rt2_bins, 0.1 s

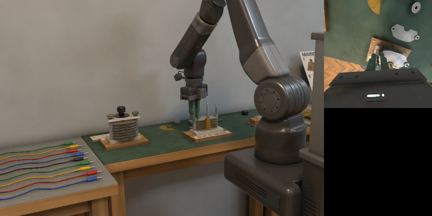R 486 59 81, 0 0 -100, 39 -92 0, 13. Base. Camera -826 749 494, 89 -38 -25, -40 -92 -3

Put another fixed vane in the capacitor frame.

0 128 128 128 128 128 128 195 128 128 128
